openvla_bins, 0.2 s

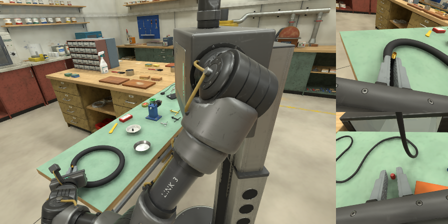R 228 -203 1569, 12 9 99, 99 0 -12, 19. L -396 242 735, -35 -16 92, 92 -22 31, 9. Base. Camera 568, -5 -89 -46

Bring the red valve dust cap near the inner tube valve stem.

129 128 129 128 128 128 0 128 128 128 128 128 128 0 128 128 128
